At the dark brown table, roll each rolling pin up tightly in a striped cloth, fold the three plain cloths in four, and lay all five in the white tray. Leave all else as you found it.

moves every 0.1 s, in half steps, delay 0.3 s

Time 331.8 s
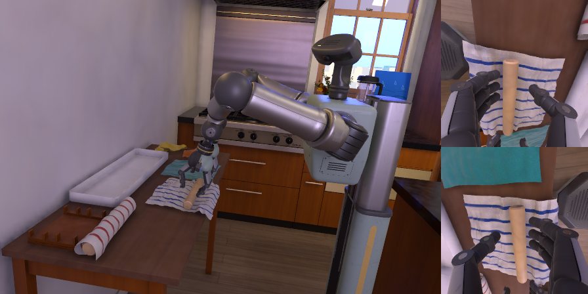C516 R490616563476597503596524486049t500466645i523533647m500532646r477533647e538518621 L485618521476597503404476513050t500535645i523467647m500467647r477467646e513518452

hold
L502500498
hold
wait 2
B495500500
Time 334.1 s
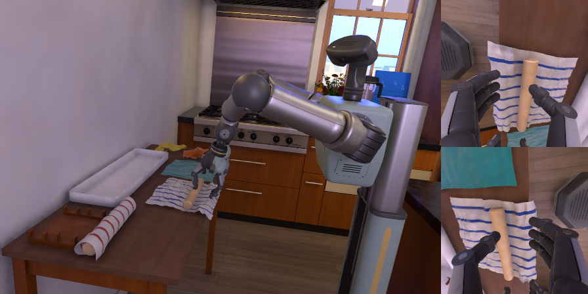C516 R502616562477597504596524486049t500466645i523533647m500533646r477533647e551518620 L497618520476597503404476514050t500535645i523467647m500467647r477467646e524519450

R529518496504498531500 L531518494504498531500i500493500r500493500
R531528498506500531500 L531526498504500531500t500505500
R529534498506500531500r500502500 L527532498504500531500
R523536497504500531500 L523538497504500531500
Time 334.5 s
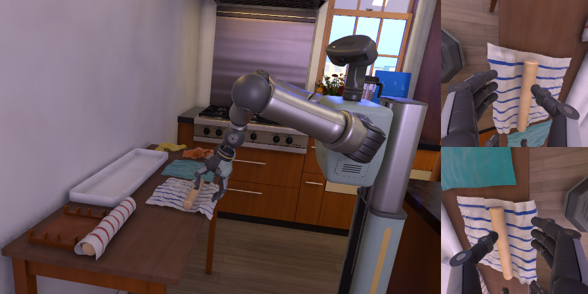C516 R506618561459591506590541487063t500459645i523540647m500540646r477540647e550519620 L501620518460591505410459513063t500541645i523460647m500460647r477460647e524519451

R519538496504500529500 L518540498504500529500e487534569
R514540498505500525500e466534435 L516540500505500525500e495526584
R508538499503500523500e471526428 L510538499503500521500e500520587
R500532500502500514500e481512443 L502534500502500514500e500520557
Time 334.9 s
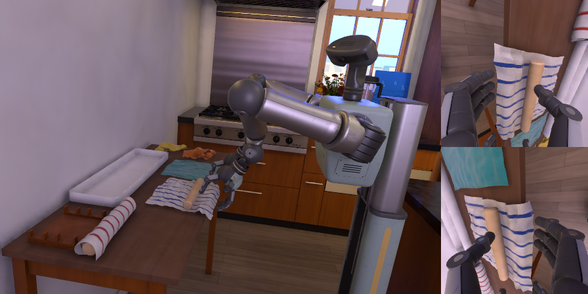C516 R511625561440579509578561488069t500456645i523543647m500543646r477542647e544526610 L505627517440579508421439511069t500544645i523458647m500458647r477458647e521525463

R494524499e493506477 L496526501
R496514499 L496514499
hold
hold
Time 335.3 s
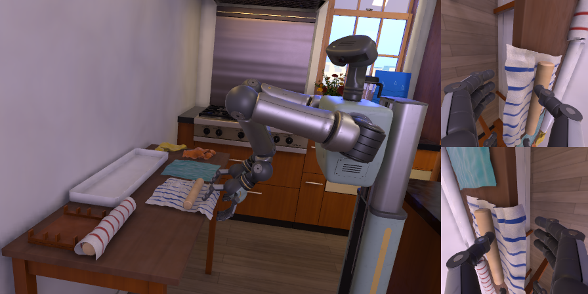C516 R511633561430570510570571490069t500456645i523543647m500543646r477542647e539529598 L506635517430570510430429510069t500544645i523457647m500458647r477458647e521530476

hold
hold
R492498497 L494500501
R482500496 L486500502
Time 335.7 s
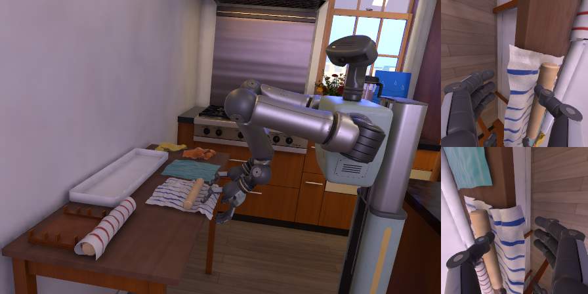C516 R511635561430571510570571490069t500456645i523543647m500543646r477542647e539530598 L505636517430571510430429510069t500544645i523457647m500458647r477458647e521530476

R478500497 L482498502
R478496499 L480496501
R480492501 L481492504
R486490502 L485488504
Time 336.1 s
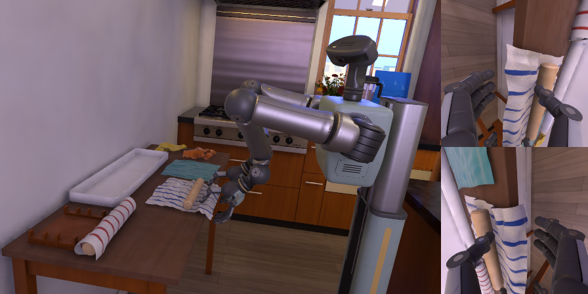C516 R508635560430571510570571490069t500456645i523543647m500543646r477542647e540530600 L503637518430571510430429510069t500544645i523457647m500458647r477458647e521530473

R492484501 L492484501
R498478500 L498480500
R500476500 L502476500
R502474500 L502474500
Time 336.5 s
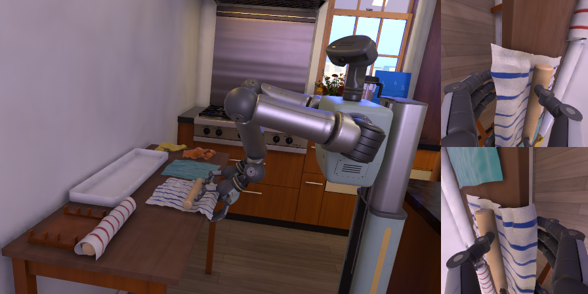C516 R504634561430571511570571490069t500456645i523543647m500543646r477542647e541528603 L499635518430571510430429510069t500544645i523457647m500458647r477458647e521528470

R502474500 L500474500
R498472500 L498472500
R492470499498500498500 L494470501498500498500
R490470501499500496500e514474518 L492470501499500496500e507472479
